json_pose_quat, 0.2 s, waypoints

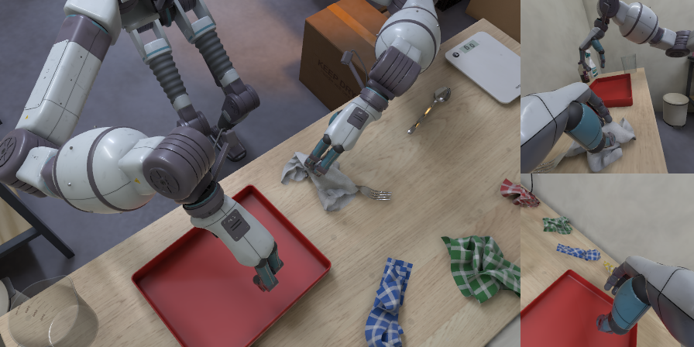R 831 -324 1007, 0 0 -100, 98 18 0, 57, tips 21 19 153, 30 96 155, 6 96 155. L 693 -44 911, -17 -40 -90, -50 82 -27, 22, tips 21 -37 153, 29 -79 155, 6 -80 154. Base. Camera 1069 -467 1790, -41 29 -87, 58 82 0
{"right": {"position": [0.831, -0.324, 1.007], "rotation": [0.001, 0.640, 0.768, -0.002], "gripper": 0.057, "thumb": [0.021, 0.019, 0.153], "index": [0.030, 0.096, 0.155], "middle": [0.006, 0.096, 0.155]}, "left": {"position": [0.693, -0.044, 0.911], "rotation": [0.136, 0.240, -0.945, 0.176], "gripper": 0.022, "thumb": [0.021, -0.037, 0.153], "index": [0.029, -0.079, 0.155], "middle": [0.006, -0.080, 0.154]}, "base": [0.000, 0.000, 0.000]}

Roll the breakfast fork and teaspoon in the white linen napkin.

{"right": {"position": [0.831, -0.323, 1.008], "rotation": [-0.002, 0.640, 0.768, -0.004], "thumb": [0.020, 0.019, 0.153], "index": [0.031, 0.097, 0.155]}, "left": {"position": [0.691, -0.046, 0.912], "rotation": [0.171, 0.243, -0.937, 0.184], "middle": [0.006, -0.079, 0.154]}, "base": [0.000, 0.000, 0.001]}
